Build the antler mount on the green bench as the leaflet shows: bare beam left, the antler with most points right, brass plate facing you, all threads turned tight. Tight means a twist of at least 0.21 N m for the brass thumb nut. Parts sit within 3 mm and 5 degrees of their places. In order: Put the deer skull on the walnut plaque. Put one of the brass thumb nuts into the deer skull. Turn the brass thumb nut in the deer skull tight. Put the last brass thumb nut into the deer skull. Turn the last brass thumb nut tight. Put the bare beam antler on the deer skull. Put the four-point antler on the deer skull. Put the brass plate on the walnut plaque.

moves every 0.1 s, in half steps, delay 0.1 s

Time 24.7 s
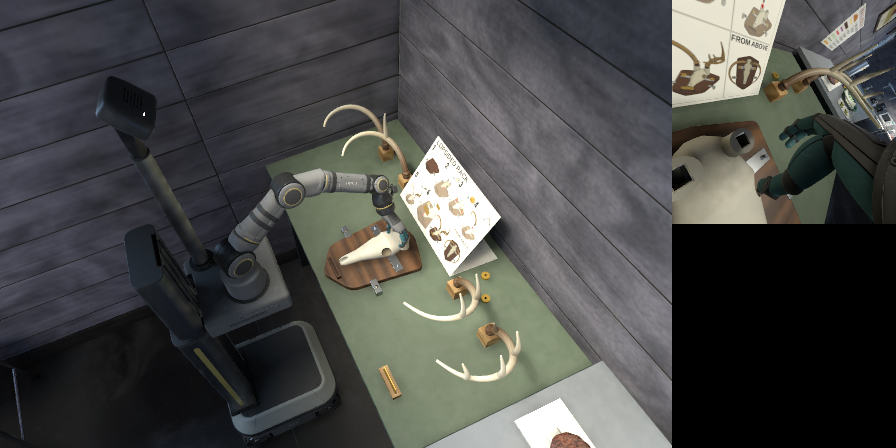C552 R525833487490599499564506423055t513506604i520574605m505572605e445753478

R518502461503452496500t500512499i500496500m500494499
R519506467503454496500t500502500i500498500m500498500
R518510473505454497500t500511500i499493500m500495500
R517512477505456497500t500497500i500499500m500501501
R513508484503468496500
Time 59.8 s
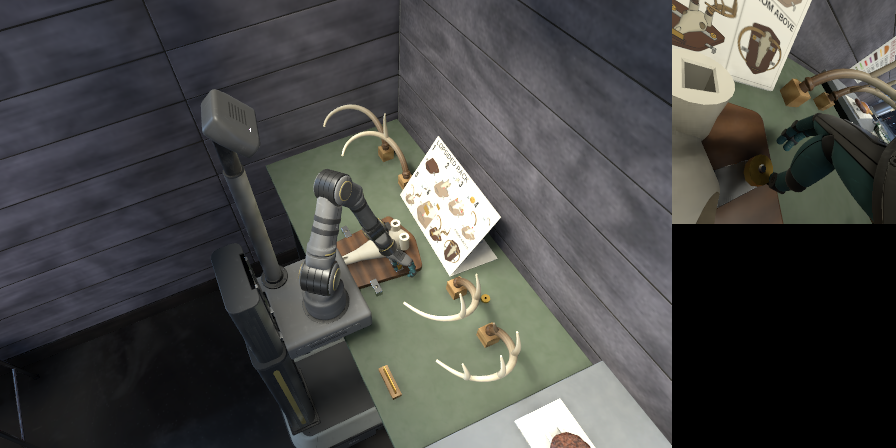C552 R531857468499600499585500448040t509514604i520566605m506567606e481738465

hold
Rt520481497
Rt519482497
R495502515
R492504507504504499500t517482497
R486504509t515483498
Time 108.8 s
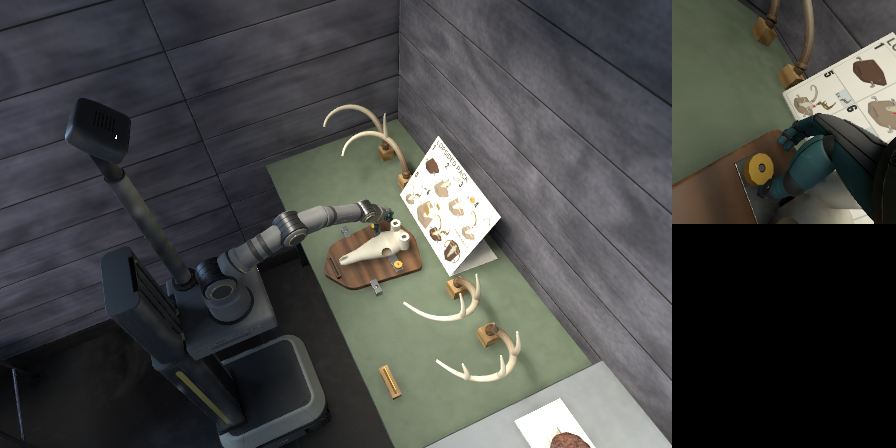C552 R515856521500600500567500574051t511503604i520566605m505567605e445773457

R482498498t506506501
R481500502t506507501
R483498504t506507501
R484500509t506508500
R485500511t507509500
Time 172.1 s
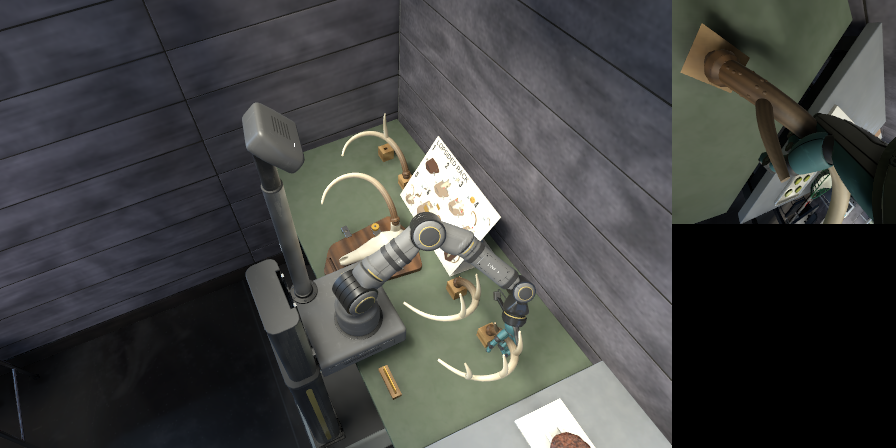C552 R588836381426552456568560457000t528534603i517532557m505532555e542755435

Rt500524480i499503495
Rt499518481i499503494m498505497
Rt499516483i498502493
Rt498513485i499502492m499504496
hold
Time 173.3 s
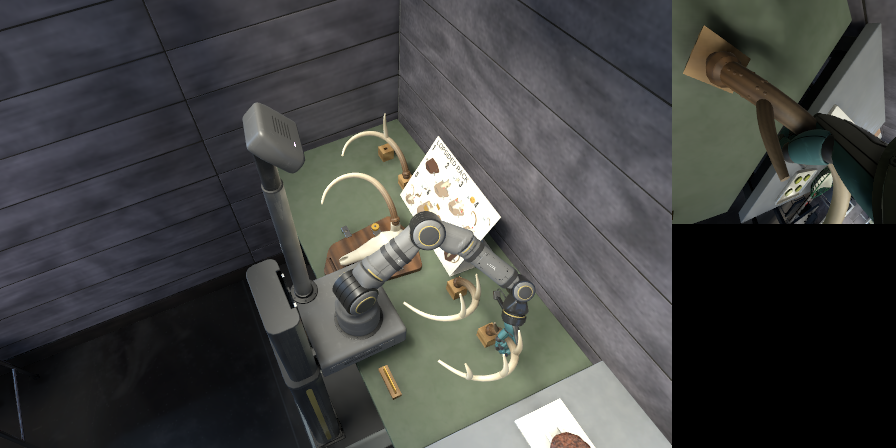C552 R588835382426551456567560456000t529561582i516534556m503534554e542754435

R500480498
R500478498
R500478498
R502476498
R500476498
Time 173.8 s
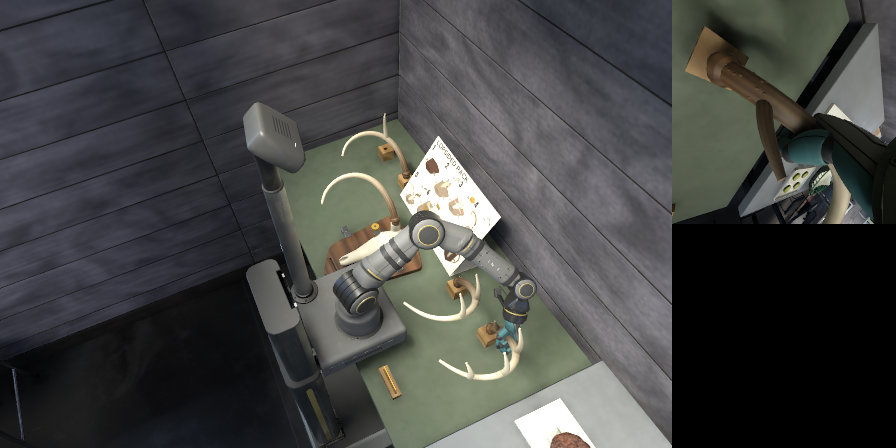C552 R588832382426551456567560456000t529561582i516534556m503534555e541753435

R500476498
R500478498
R500480498
R500480498
R500482500
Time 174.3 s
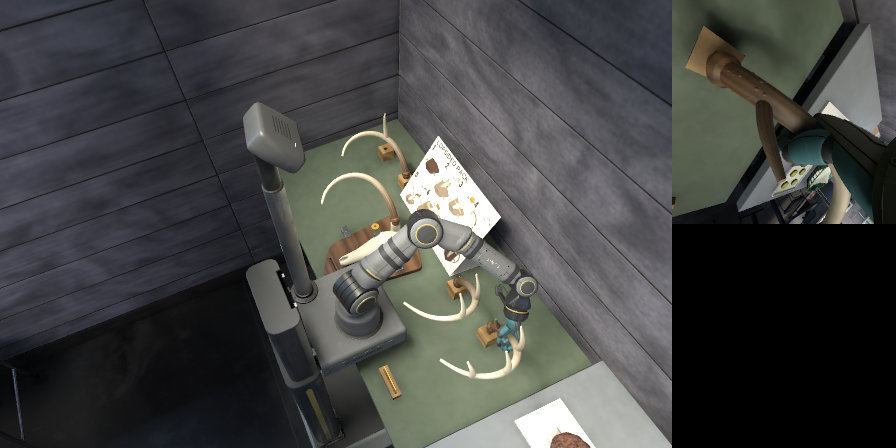C552 R588829382426551456567560456000t529561582i516534556m503534555e540751435

R500482500
R500482500
R502482500
R502482500
R500486500
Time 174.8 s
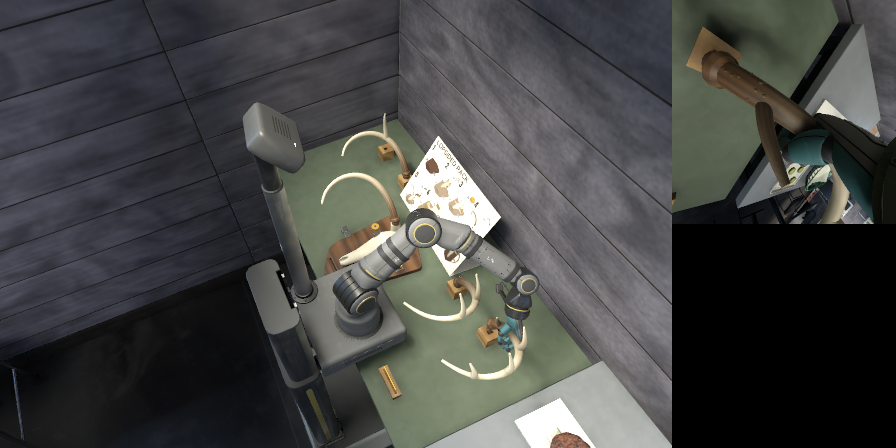C552 R588825382426551456567560457000t529561582i516534556m503534555e539750434

hold
hold
hold
hold
R512470536
R525444571498498500500
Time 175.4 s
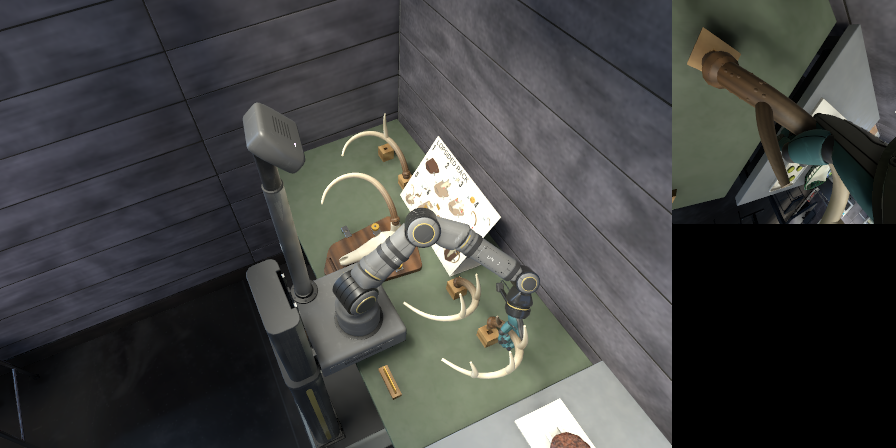C552 R588824382426551456567560457000t529561582i516534556m503534555e538749434

R533420606
R532414620498498502500
R525414627e487506532
R516418631
R504422636500502502500
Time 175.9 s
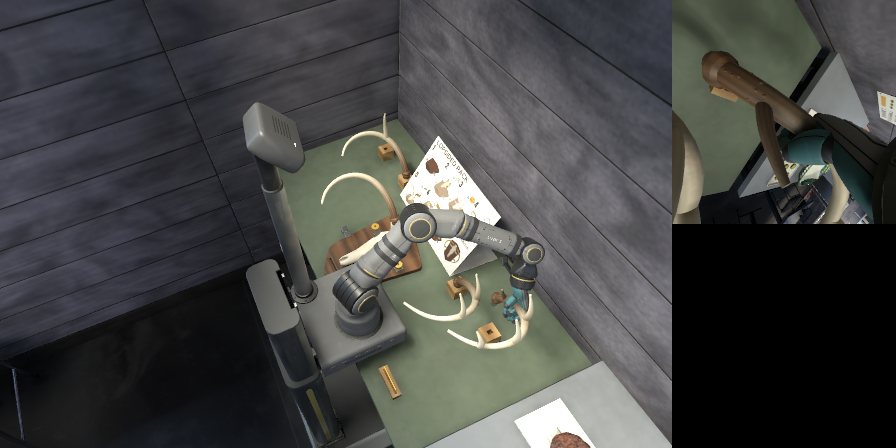C552 R593811399427551455568560457000t529561582i516534556m503534555e535748438

R491428639
R473438639
R457450638502502500500
R439462634502502498500
R424472628503502497500
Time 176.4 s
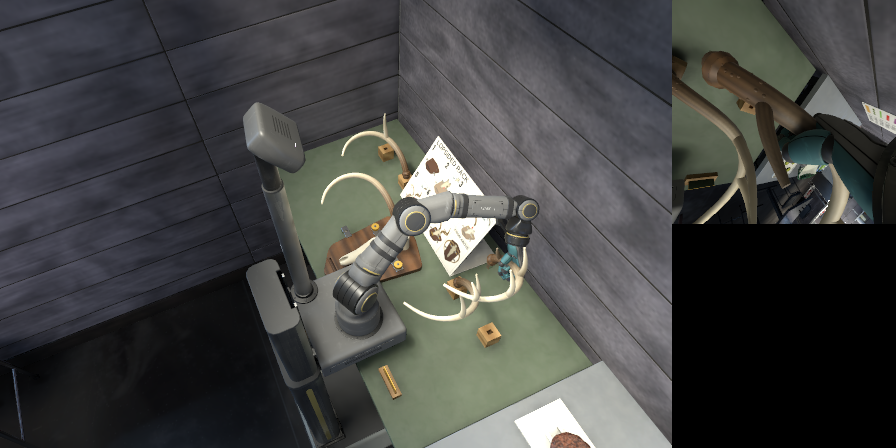C552 R591798425426550455567560457000t529561582i516534556m503534555e531748444

R407484620503502497500
R393494611503500497500
R383504601503500497500
R374512593501502496500
R371518581
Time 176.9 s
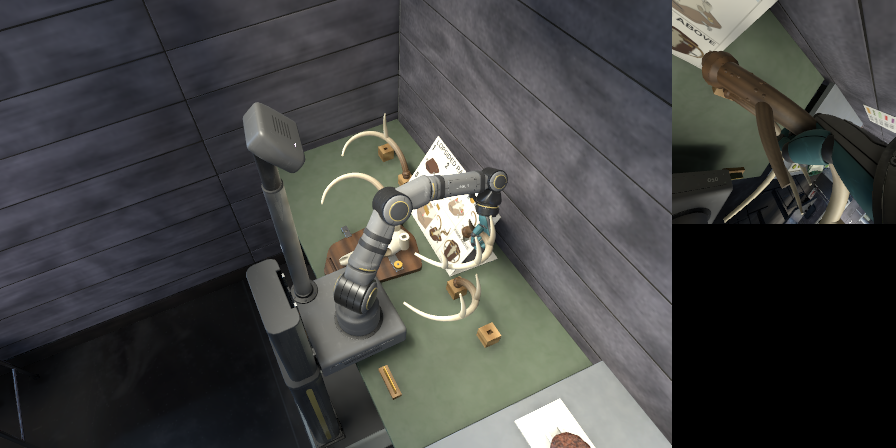C552 R574795449428553456569559458000t529562582i516534556m503534555e518742449

R366524574498506500500e424472499
R362526565498508502500e429476496
R360530558495510503500
R359534550493512505500
R366538541490512506500
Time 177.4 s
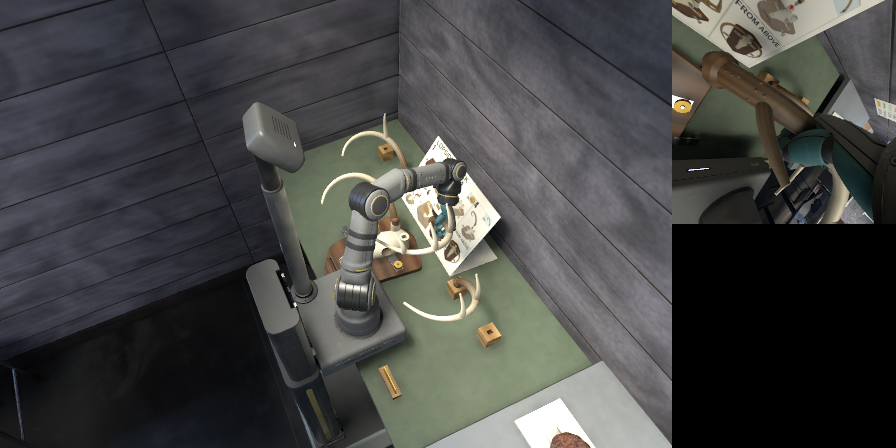C552 R548800463427553458568558455000t529562582i516534556m503534555e504736449

R391546531490508506500
R422552519490502506500
R457544509
hold
hold
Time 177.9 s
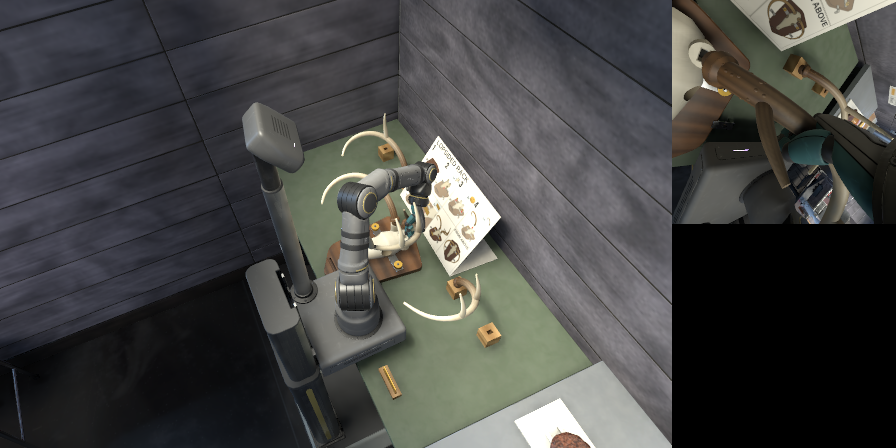C552 R528808470423548457564557449000t529562582i516534556m503534555e497736450

hold
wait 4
R504498499
hold
hold
hold
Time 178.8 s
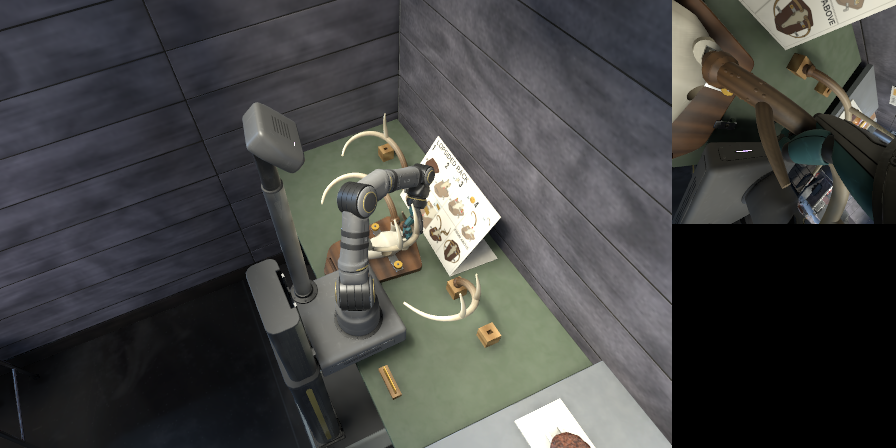C552 R527810470423548457564557449000t529562582i516534556m503534555e497737451

hold
R501506496
R501516496500502500500
R501520496
R500518498
R500514498
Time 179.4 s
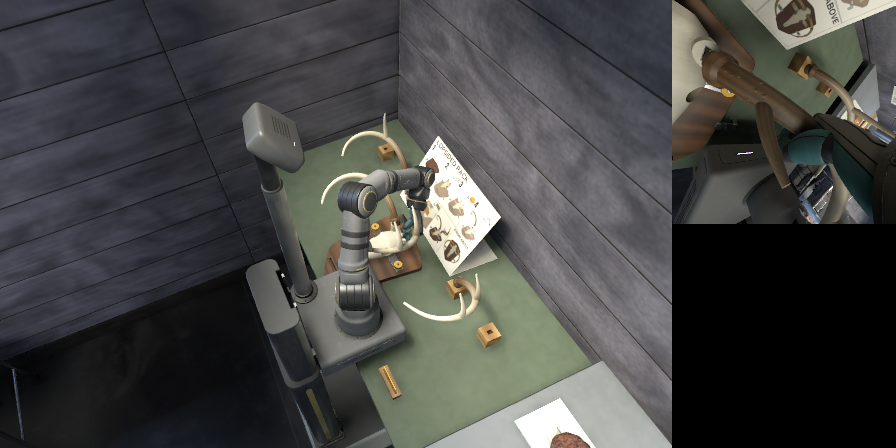C552 R527812470423548458564557448000t529562582i516534556m503534555e497737451

R500512498
R502514498
R502514498
R502514498
R502512498
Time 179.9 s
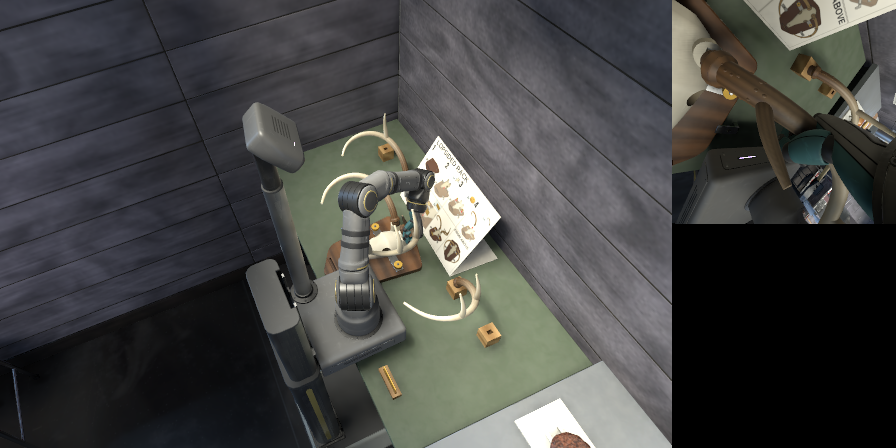C552 R527815470423548458564557448000t529562582i516534556m503534555e498738452

hold
hold
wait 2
R500510498
R500518498498500500500
R500518498
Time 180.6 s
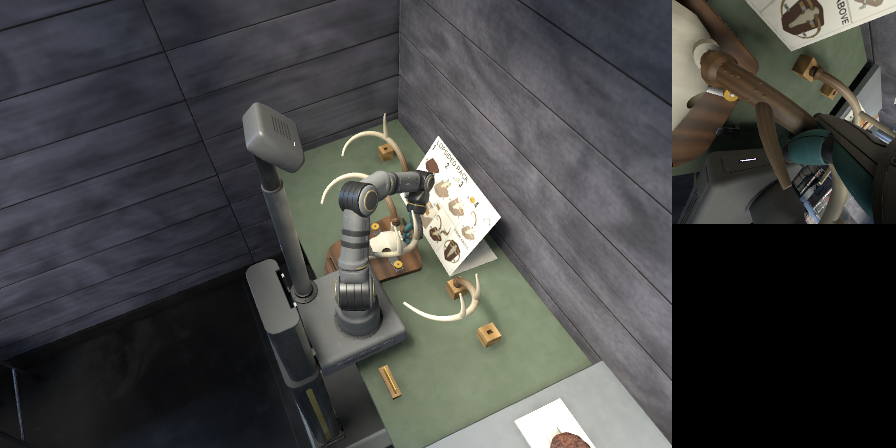C552 R527817470423548458564557448000t529562582i516534556m503534555e498739454

R500512498
hold
hold
hold
hold
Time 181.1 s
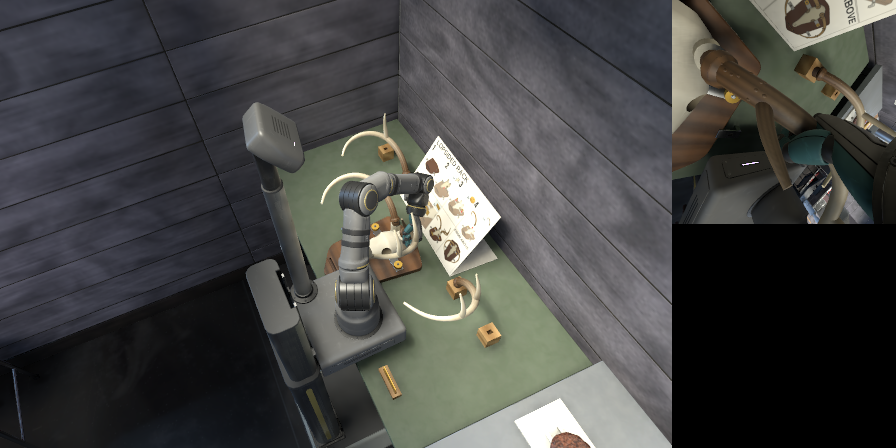C552 R527820470423547457564557448000t529562582i516534556m503534555e498740455

R502500498
R502504498
R502508500
R502512500
R502514500
R502514498
R500510498
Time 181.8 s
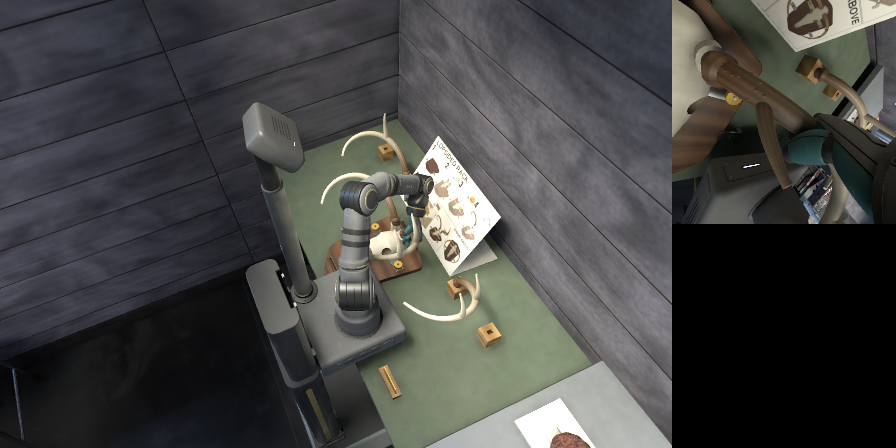C552 R527821470423547457564557448000t529562582i516534556m503534555e498741456

R500506498
R500496500
R502496500
hold
hold
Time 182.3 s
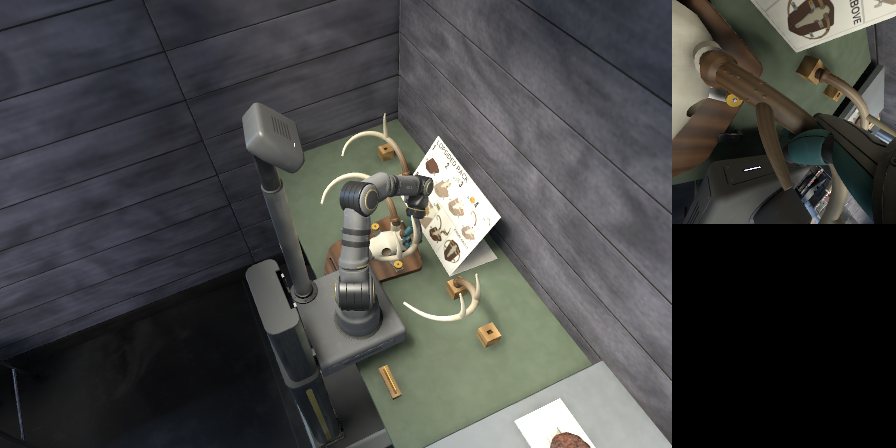C552 R527822470423548458564556448000t529562582i515534556m503534555e498741456

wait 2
R500498498t499505494i501501498m501500499
Rt500500499i500501500m500500499
Rt500499500m500501500
Rt500498501i500502500
Rt500498500m500502500
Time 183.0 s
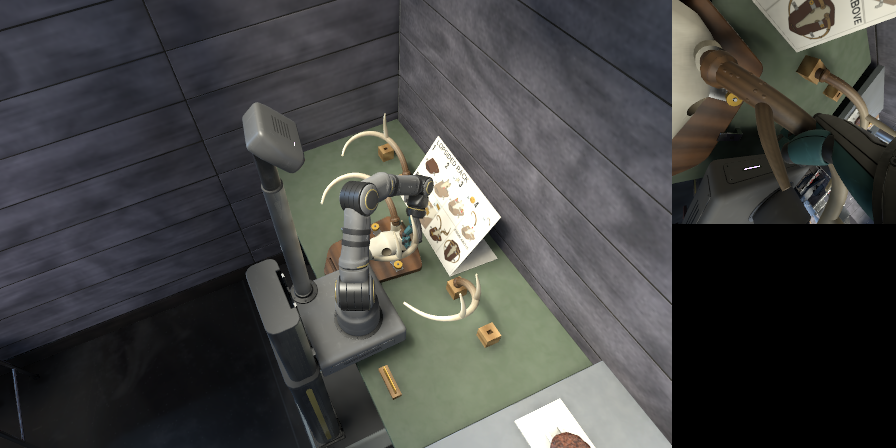C552 R527822470423548457564557448000t530560583i515534557m503534556e498741456

Rt500498500i500503500m500502500
Rt496479514i501504524m501505523
Rt493465520i504531545m502529544
Rt490456519i505549543m502548544
Rt490462510i504540524m501542527
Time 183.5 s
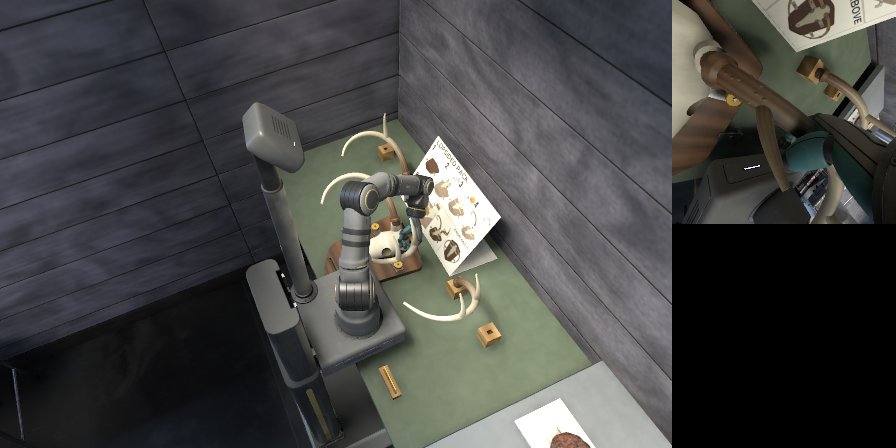C552 R527822470423547458564557448000t526536599i520543592m504545590e498741456

Rt491474503i499521504m500522506
Rt492485500i499502499m500504500
R506496501t494496499i500498500m500497500
R535480516t496506499i499492500m500491500
R568458534t498511500i500487501m500488501
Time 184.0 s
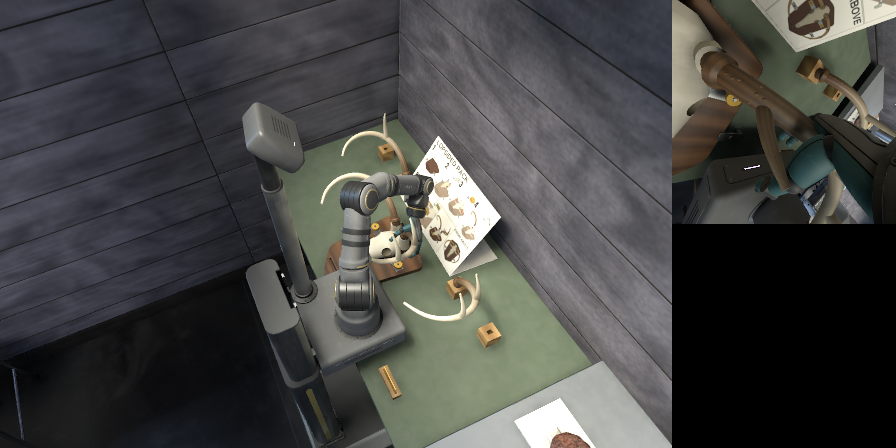C552 R527822470423547457564556448058t514505605i520575605m505576605e498741456

R594444548503496497500t499512500i500488500m500488500
R602436548507492495500t500511500i500488500m500488500
R600436531516484491500t500504499i500498499m500498499
R597436508525478489500t502516496i499492498m500492497
R597438477534474487500t503530490i498485496m500486495
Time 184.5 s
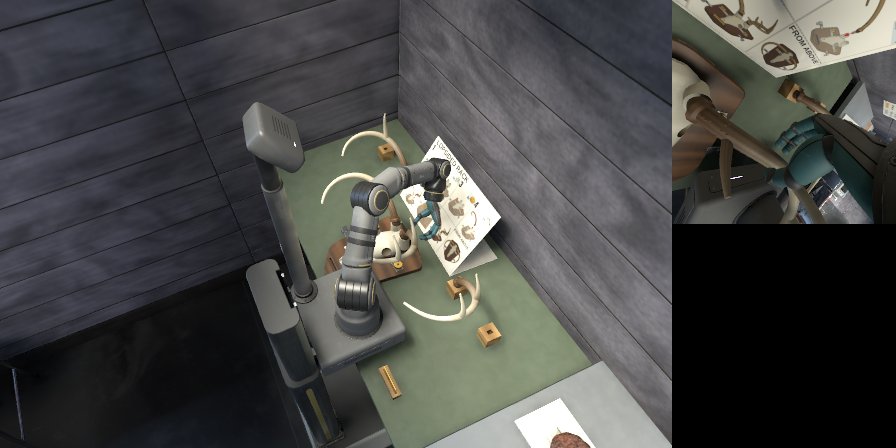C552 R546810478428553456569557456028t513520604i520560605m505561604e506745458

R598438455538472486500t500498501i500499501m500499501
R599440432540472486500t499494502i500502501m500502502
R601442416540472488500t498484505i501507502m500505503
R598448403540472488500
R598454395538472488500
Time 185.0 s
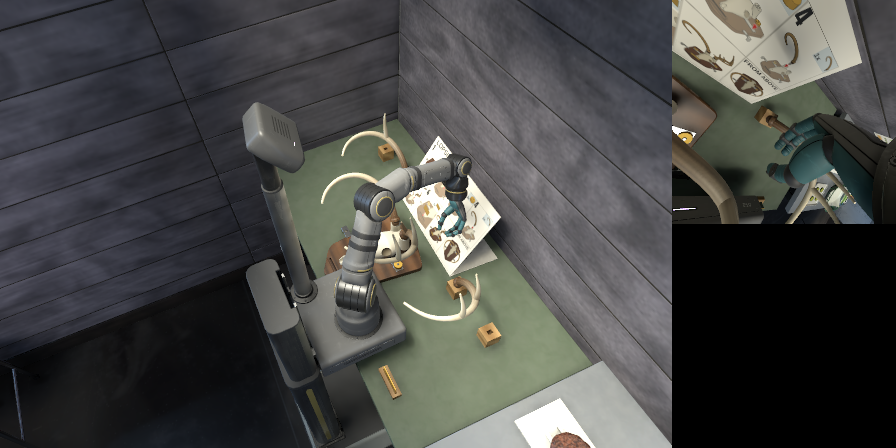C552 R564801468439568459578559481022t513523604i520557605m505558605e508738448

R593462388536474486500t500499500
R592470383535474483500
R587480380533474481500
R580490383529474480500
R559496413520480484500
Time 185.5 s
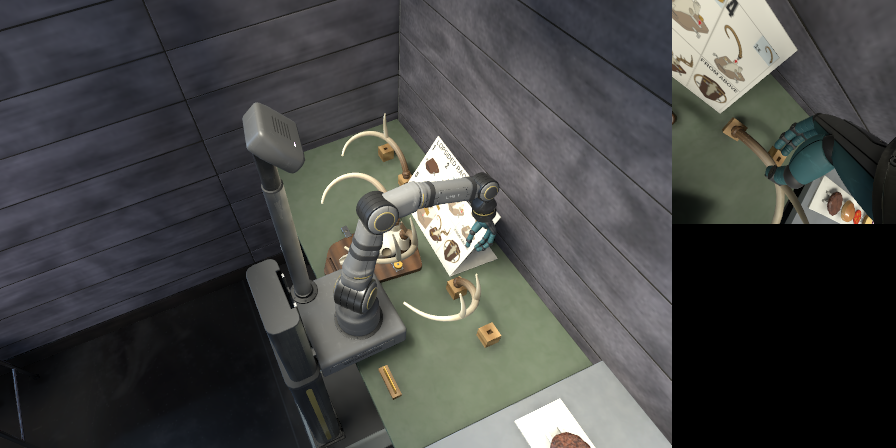C552 R582795447453582467585553509024t512521604i520558605m505558605e510730433

R534498448
hold
hold
hold
R500500498
hold
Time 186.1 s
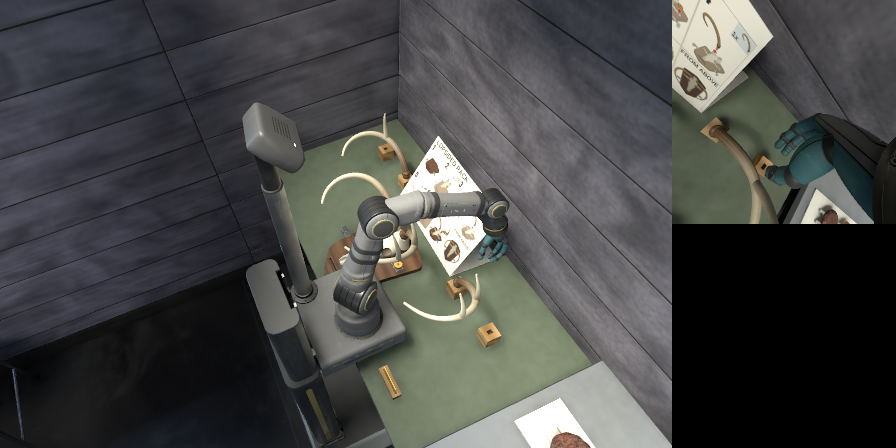C552 R588795439460587470586547519024t512521604i520558605m505558605e510728428

B495501500
B486502500
B475503500
B465504499
B455505499
B446506499
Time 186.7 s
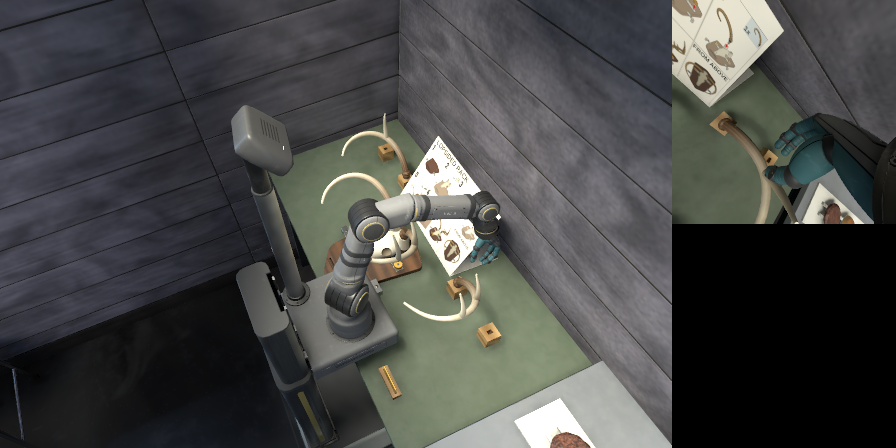C552 R580795436460586470586547519024t512521604i520558605m505558605e501728425

B439506499
B434507499
B430508499
B428509499
B427509499
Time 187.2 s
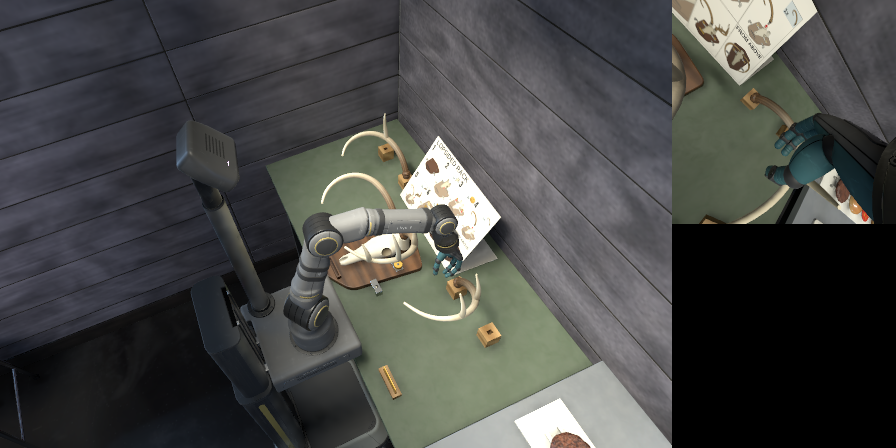C552 R547795425460586470587547518024t512521604i520558605m505558605e465728413

B427508499
B429508499
B434507499
B440507499
B447506499
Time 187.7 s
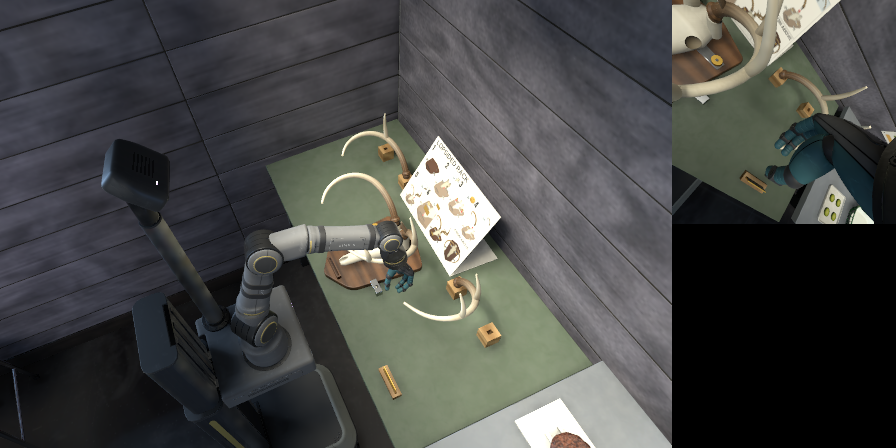C552 R515795415460587470587546518024t512521604i520558605m505558605e438728405

B455505500
B464504500
B474503500
B485502500
hold
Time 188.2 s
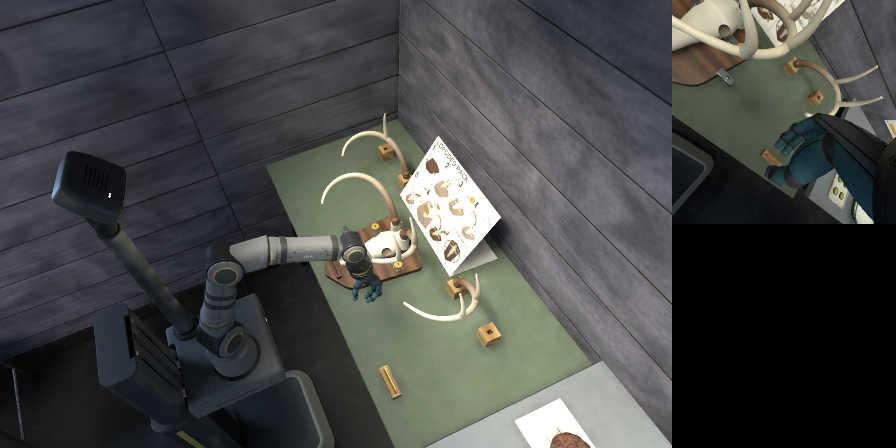C552 R495795409460587470587546518024t512521604i520558605m505558605e417728399

hold
hold
hold
hold
hold
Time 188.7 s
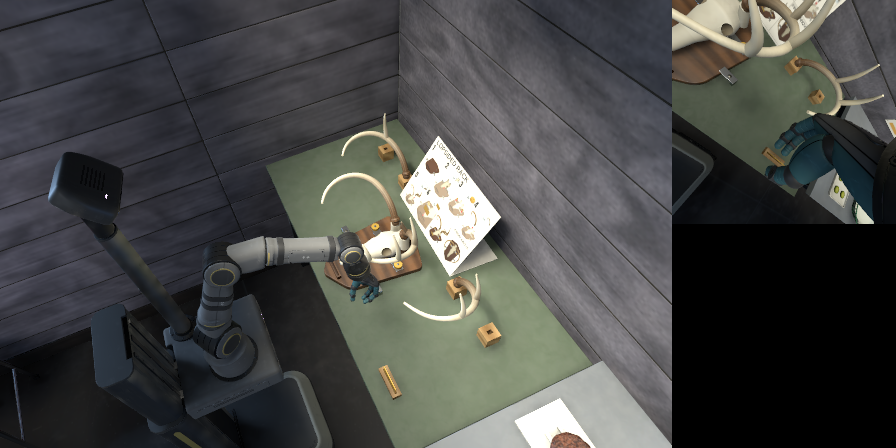C552 R494795409460586470587547518024t512521604i520558605m505558605e416728399

R523510460510492492500
R544522421517486485500
R561538388524480476500
R566554377526478473500
R561572380525480471500
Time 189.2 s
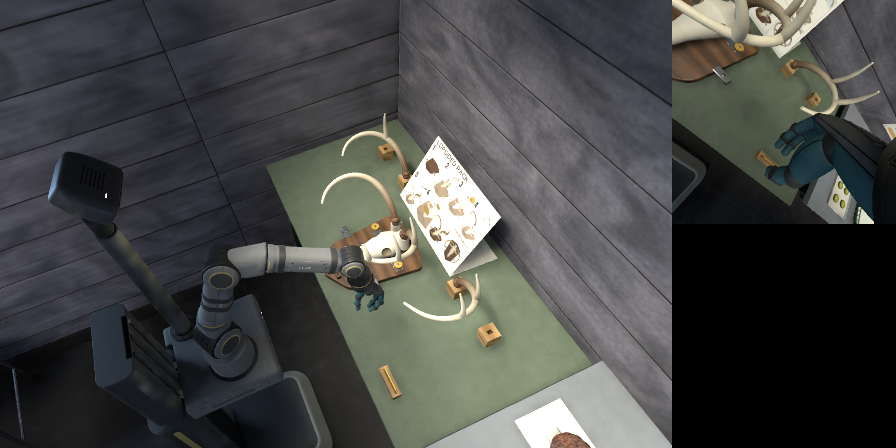C552 R500799399468591475588539528024t512521604i520558605m505558605e418728394

R555590387523482470500
R546606400521486470500
R540620410521490470500
R531632425520496472500
R524642438520502476500
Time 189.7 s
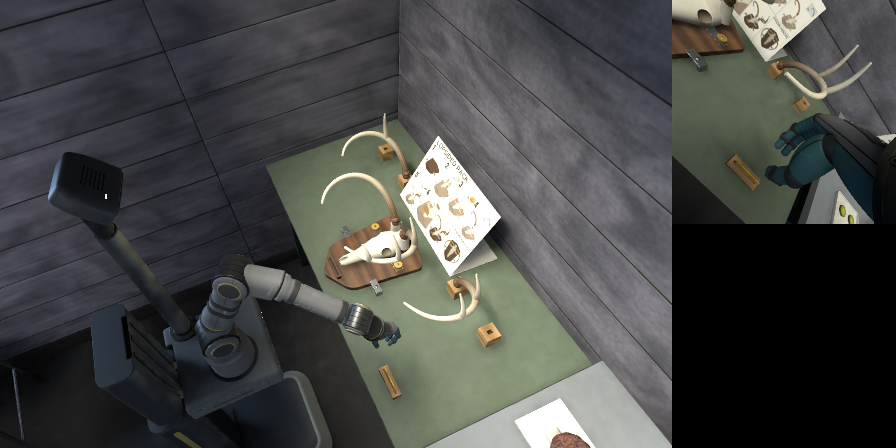C552 R510815381486598486589519542024t512521604i520558605m505557605e426730389

R514650456519506480500e577548445
R508646471518508483500e575554447
R503610484
hold
hold
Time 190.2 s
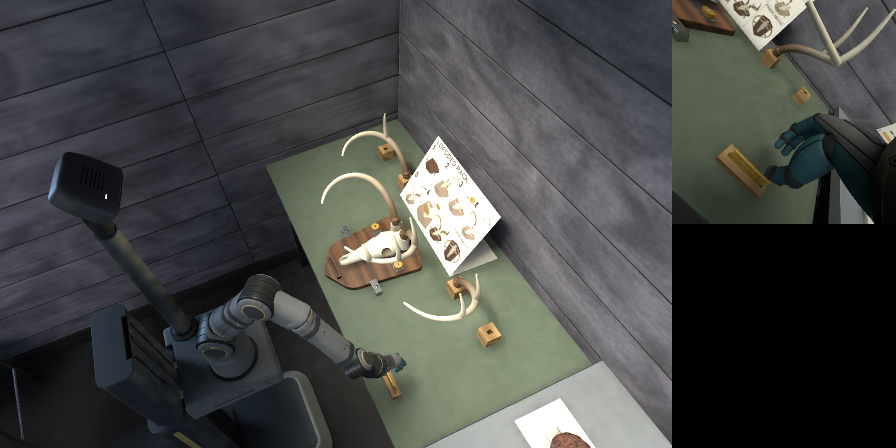C552 R513841373498600498591502541024t512521604i520558605m505557605e440739380

R500508502
hold
hold
R500526500500502500500
R500548500
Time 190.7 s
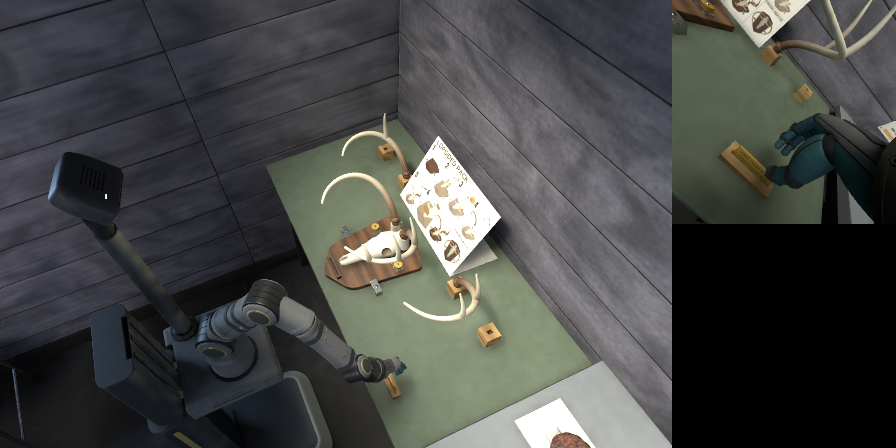C552 R513845373500600500592500540024t512521604i520558605m505557605e441740379

R500560500
R500556500
R500546502
R500538500
R500526500
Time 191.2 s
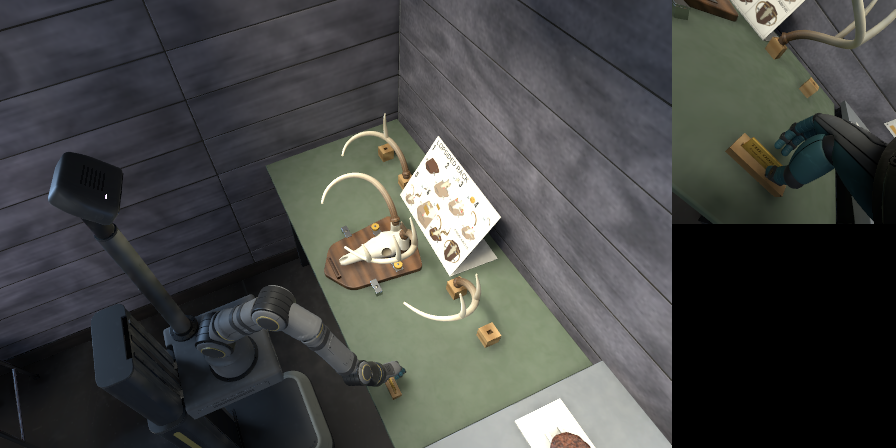C552 R513854373500600500592501539024t512521604i520558605m505557605e446745377

hold
R500506500
hold
hold
hold
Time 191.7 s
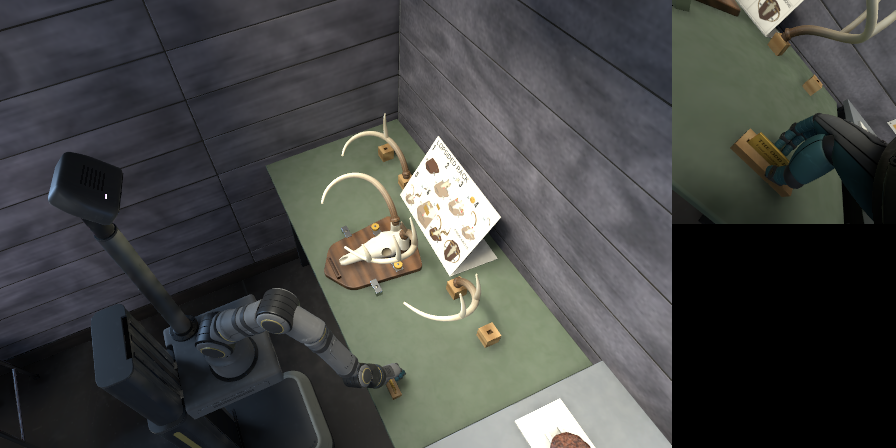C552 R513857373500600500592500539024t512521604i520558605m505557605e448747376

hold
hold
R500500502
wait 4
Rt500505500i500495500m500495500
hold
Ri500495500m500495500
Rt500504500i500495500m500495500
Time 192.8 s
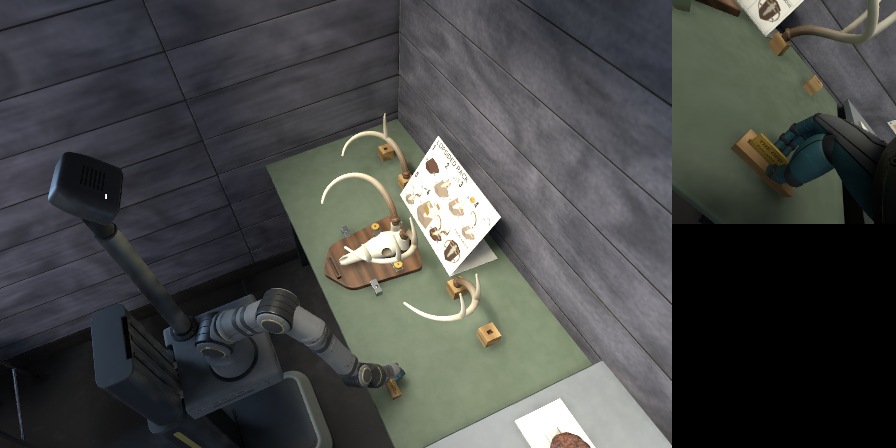C552 R513857373500600500592500539016t512525604i520554605m505553605e448747376

Rt500504500i500495500m500495500
Ri500495500m500495500
Rt500504500i500495500m500495500
Rt500504500i500495500m500495500
Rt500504500i500494500m500495500
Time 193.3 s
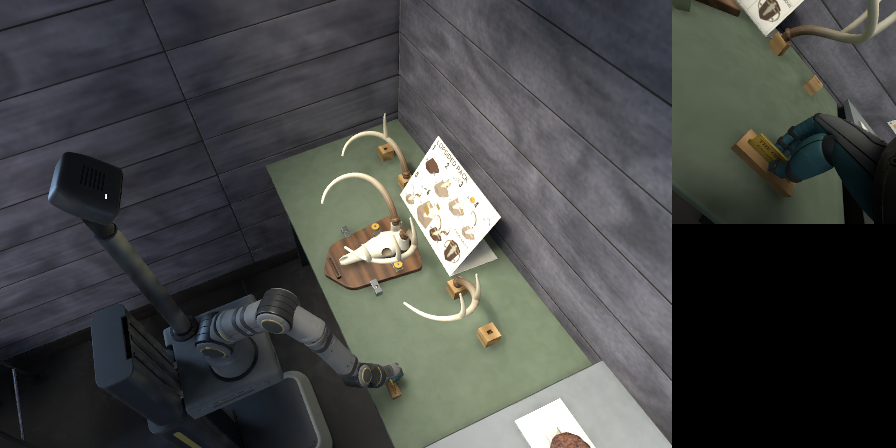C552 R513857373500600500592500539006t513529604i520548606m505547605e448747376

Rt500504500m500496500
Rt500502499i500498499m500499499
Rt501508497i499497498m500497498
Rt501513495i498495497m500495496
Rt502514495i499496498
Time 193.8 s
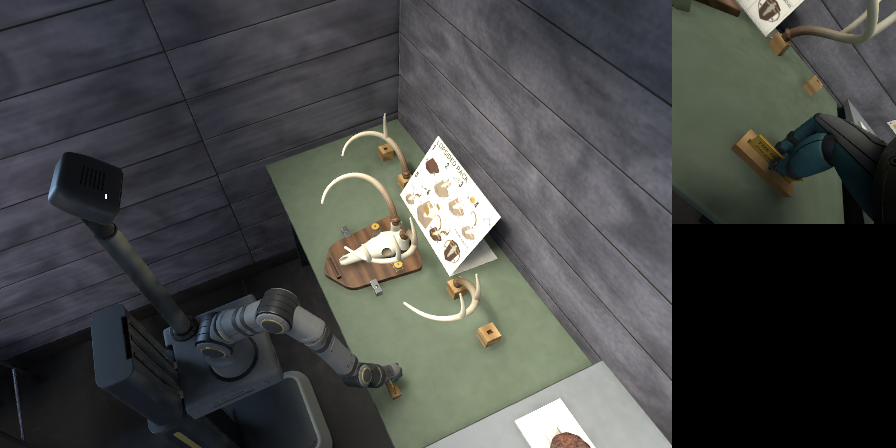C552 R513857373500600500592500539000t513531605i520543606m505544605e448747376

Rt502515494i499494497m499494497
hold
Rt502515495
R498488500i498495498
R498470500
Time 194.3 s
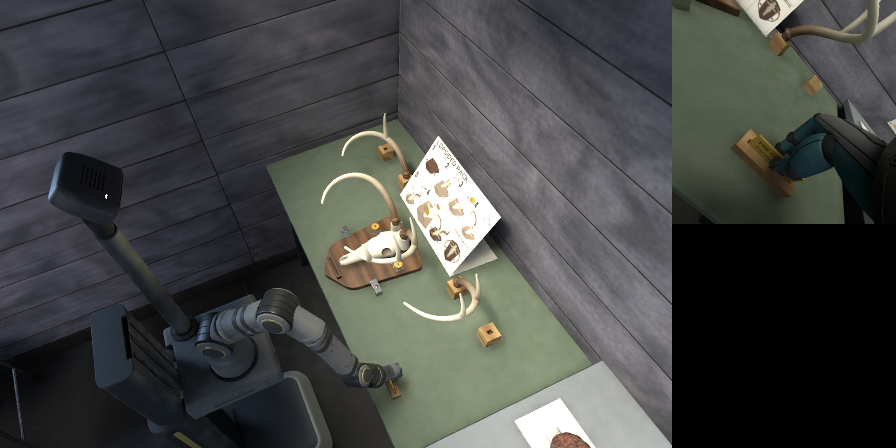C552 R513857373500600500592500539000t513531604i520542605m505542604e448747376

R494450511500498502500
R487438530497496505500
R476438562494494511500
R465448595490492516500
R454458619490492518500
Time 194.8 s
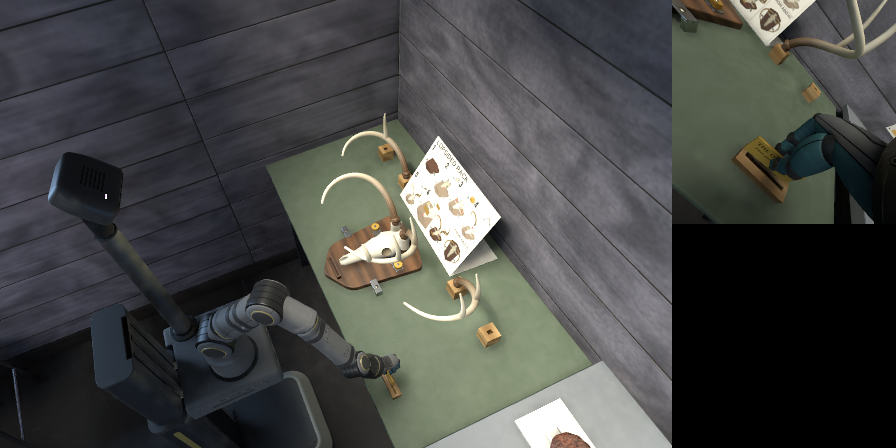C552 R510847380496600497591505541000t512531605i520541605m505543605e441739382

R449468632490492518500
R445474640490494516500
R443478639491496514500
R443482641494498511500
R441484641494500507500
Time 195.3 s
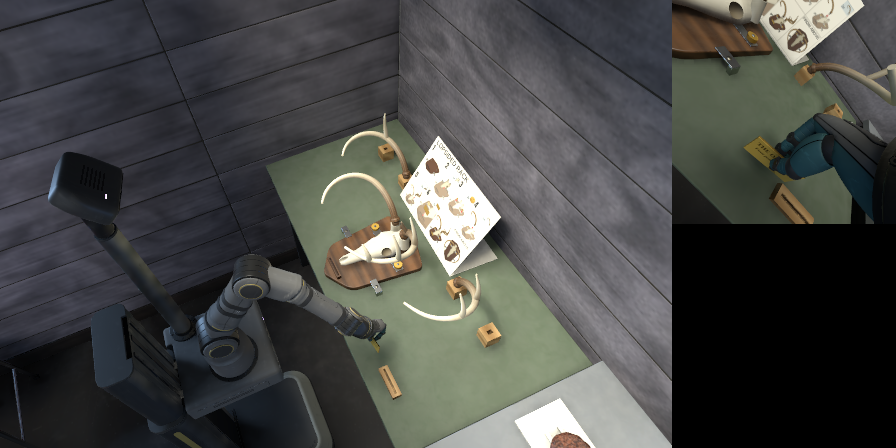C552 R500842403486599490588517544000t512531605i520541605m505543605e433735393

R441486641495500505500
R441486641496502501500
R441488641496502499500
R439490640497504495500e421514589
R439492640498504491500
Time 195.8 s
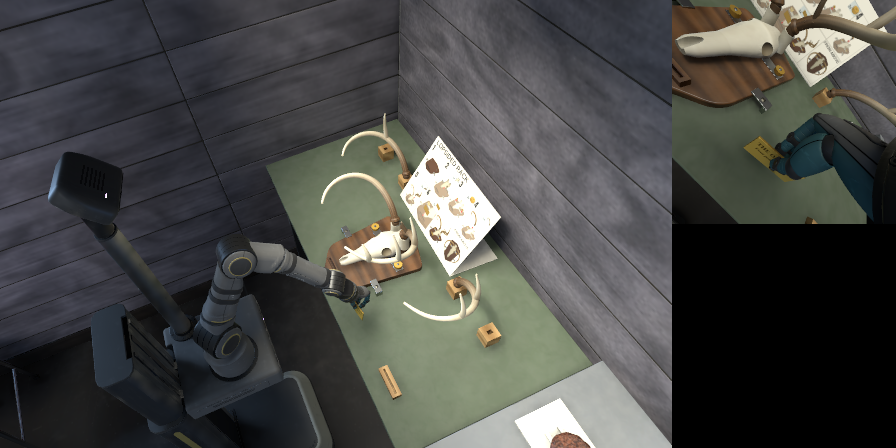C552 R489840430484598487588520543000t512531605i520541605m505543605e422733408

R438494642497504487500
R438496642498504483500
R437498642498504481500i499496498m500495498
R437502642499504477500
R435506641497502475500
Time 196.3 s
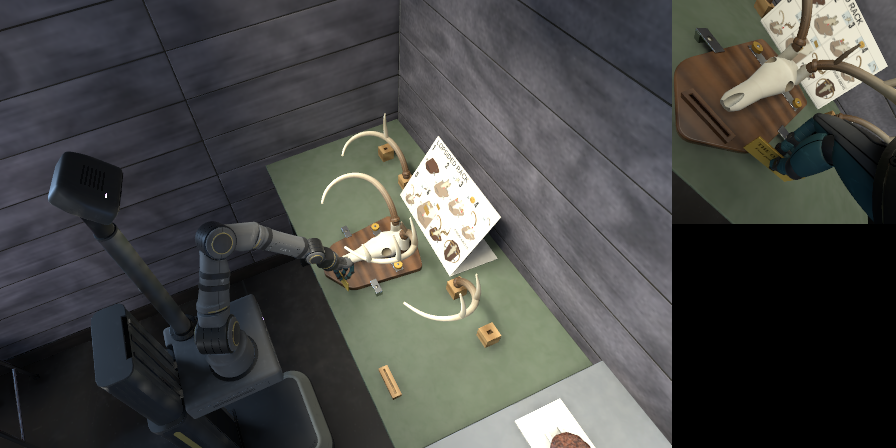C552 R478839456492599485591513540000t512531605i520541605m505543605e404740425

R443520623495502474500
R455536593494500478500
R474542556497500485500
R488532528498500491500
hold
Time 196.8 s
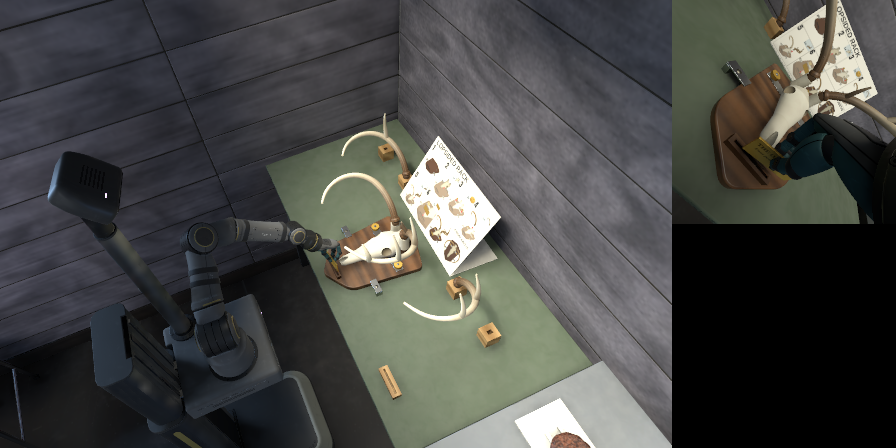C552 R469845476506598482592501539000t512532605i520541605m505543605e384758439

hold
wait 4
R503498497
hold
hold
hold
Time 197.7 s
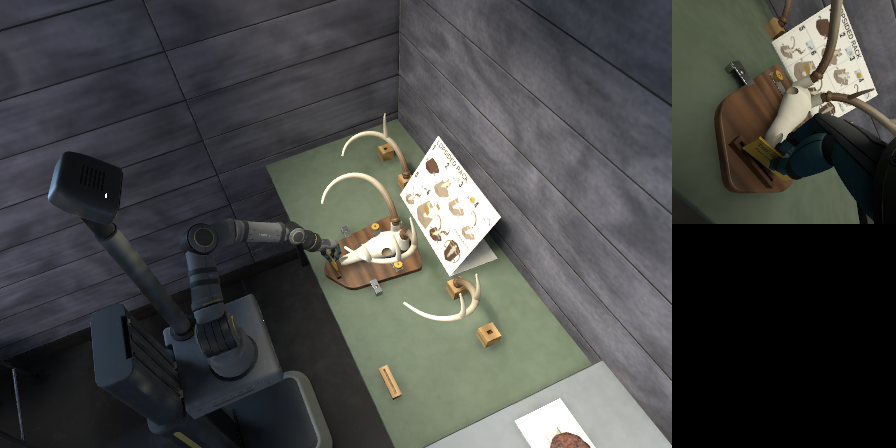C552 R469846477507598482592501539000t512532605i520541605m505543605e384759439

hold
R502500498500504500500
R502502498500508498500
R504504499500514498500
R504506499499516496500t503516494i499497498
R504508501498516498500
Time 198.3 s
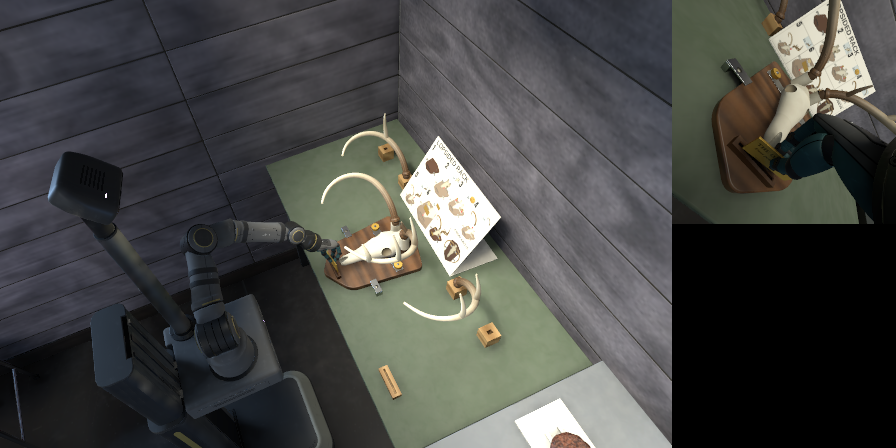C552 R469846477507598482594500535000t512532605i520541605m505543605e383761440

R502510498
R502510498
R502508498
R504506501
R504504501
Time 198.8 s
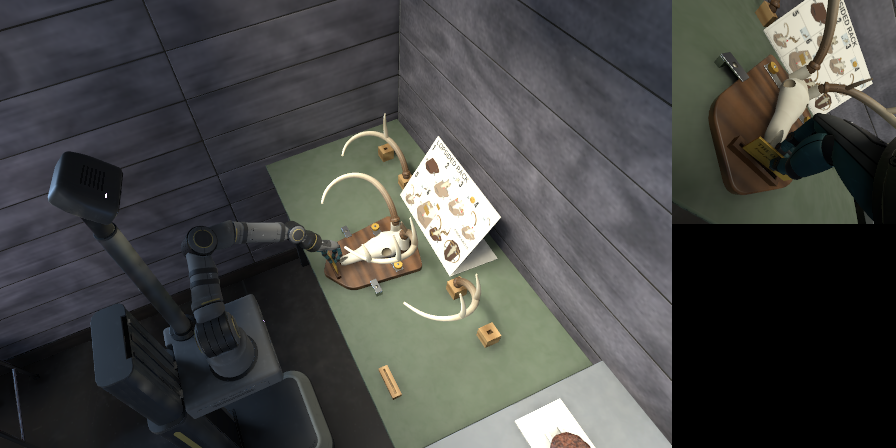C552 R469848477507598480596499529000t512532605i520541605m505543605e381766441

R506502501
R506502501
R504502501
R500504502
R497504503502500500500
